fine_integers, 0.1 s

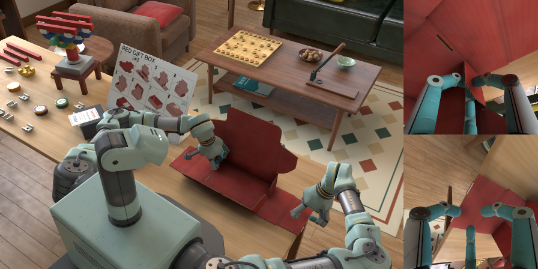R 561 -211 767, -1 27 -96, -4 96 27, 40, tips 0 -28 133, 24 14 133, -24 14 133. L 574 154 777, 34 -8 -94, 2 100 -8, 0, tips 0 10 131, 6 -5 132, -5 -5 132. Base. Camera -249 -412 1806, 59 46 -67, 61 -79 0
56079,-21137,76708,700,-31033,-4264,3961,0,-2769,13257,2414,1411,13289,-2406,1385,13279,57398,15377,77657,29,27932,-1154,18,0,1033,13075,592,-469,13169,-450,-454,13154,0,0,0

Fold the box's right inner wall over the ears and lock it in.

56054,-21147,76251,713,-31082,-4357,3965,0,-2777,13256,2386,1458,13236,-2471,1439,13216,57393,15364,77079,53,28033,-1157,1001,0,-656,11872,-1406,840,11064,1451,954,11149,2,0,0
